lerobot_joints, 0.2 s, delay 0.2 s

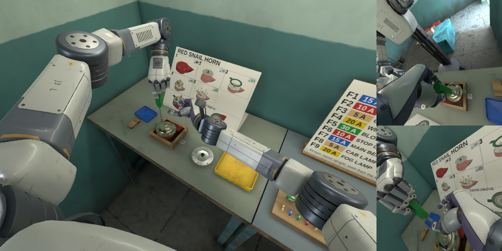R joints 59 -4 -86 64 -4 -15 145, 583 302 164, -6 95 -31, 100 6 0, 23, tips 15 21 125, 15 73 126, 6 44 74, -10 41 66, -21 39 60. L joints 94 33 -111 38 124 -115 -151, 580 366 216, -1 0 -100, 92 38 -1, 11, tips 15 -29 124, 15 -65 125, 6 -45 63, -10 -43 56, -22 -42 51. Torso joints 777. Base. Head 24 48. Camera 122 32 647, 61 27 -74, 41 -91 0
{"right_j1.pos": 59.1, "right_j2.pos": -3.9, "right_j3.pos": -85.9, "right_j4.pos": 64.1, "right_j5.pos": -3.8, "right_j6.pos": -15.4, "right_j7.pos": 145.2, "right_grip.pos": 24, "right_thumb_x.pos": 15.2, "right_thumb_y.pos": 20.6, "right_thumb_z.pos": 124.6, "right_index_x.pos": 15.4, "right_index_y.pos": 73.1, "right_index_z.pos": 125.6, "right_middle_x.pos": 6.4, "right_middle_y.pos": 43.5, "right_middle_z.pos": 74.1, "right_ring_x.pos": -10.1, "right_ring_y.pos": 40.5, "right_ring_z.pos": 65.5, "right_little_x.pos": -21.5, "right_little_y.pos": 38.8, "right_little_z.pos": 59.5, "left_j1.pos": 94.1, "left_j2.pos": 32.6, "left_j3.pos": -110.8, "left_j4.pos": 37.7, "left_j5.pos": 124.0, "left_j6.pos": -115.3, "left_j7.pos": -151.4, "left_grip.pos": 11, "left_thumb_x.pos": 15.1, "left_thumb_y.pos": -28.9, "left_thumb_z.pos": 124.3, "left_index_x.pos": 15.3, "left_index_y.pos": -64.7, "left_index_z.pos": 125.1, "left_middle_x.pos": 6.5, "left_middle_y.pos": -44.7, "left_middle_z.pos": 62.9, "left_ring_x.pos": -9.8, "left_ring_y.pos": -43.3, "left_ring_z.pos": 55.5, "left_little_x.pos": -22.2, "left_little_y.pos": -41.9, "left_little_z.pos": 50.7, "t1.pos": 776.7, "forward.pos": 0.0, "left.pos": 0.0, "turn_left.pos": 0.0, "pan.pos": 24.0, "tilt.pos": 48.0}

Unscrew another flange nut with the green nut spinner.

{"right_j1.pos": 59.2, "right_j2.pos": -3.9, "right_j3.pos": -85.9, "right_j4.pos": 64.2, "right_j5.pos": -3.8, "right_j6.pos": -15.4, "right_j7.pos": 145.2, "right_grip.pos": 24, "right_thumb_x.pos": 15.4, "right_thumb_y.pos": 20.0, "right_thumb_z.pos": 124.7, "right_index_x.pos": 15.3, "right_index_y.pos": 73.0, "right_index_z.pos": 125.5, "right_middle_x.pos": 6.1, "right_middle_y.pos": 43.6, "right_middle_z.pos": 73.4, "right_ring_x.pos": -10.2, "right_ring_y.pos": 40.6, "right_ring_z.pos": 65.7, "right_little_x.pos": -21.2, "right_little_y.pos": 38.8, "right_little_z.pos": 59.5, "left_j1.pos": 93.9, "left_j2.pos": 32.3, "left_j3.pos": -110.7, "left_j4.pos": 36.8, "left_j5.pos": 123.8, "left_j6.pos": -115.6, "left_j7.pos": -152.0, "left_grip.pos": 0, "left_thumb_x.pos": 15.9, "left_thumb_y.pos": -42.1, "left_thumb_z.pos": 120.8, "left_index_x.pos": 17.2, "left_index_y.pos": -52.0, "left_index_z.pos": 121.2, "left_middle_x.pos": 6.5, "left_middle_y.pos": -44.8, "left_middle_z.pos": 62.8, "left_ring_x.pos": -9.9, "left_ring_y.pos": -43.5, "left_ring_z.pos": 55.4, "left_little_x.pos": -21.8, "left_little_y.pos": -41.9, "left_little_z.pos": 50.7, "t1.pos": 776.9, "forward.pos": 0.0, "left.pos": 0.0, "turn_left.pos": 0.0, "pan.pos": 23.9, "tilt.pos": 48.0}
